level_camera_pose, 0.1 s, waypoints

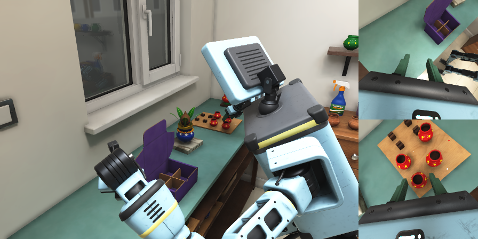R 304 662 1529, -31 80 52, 86 0 50, 56. L -153 490 620, -7 76 64, 99 0 11, 44. Base. Camera 752, 0 40 92, 100 0 0
R576666632469580552586500550056 L462622405493576564599500511044 B500500500

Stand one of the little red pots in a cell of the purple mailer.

R576666633469579552586500550056 L462622405493576565599501510044 B499500500
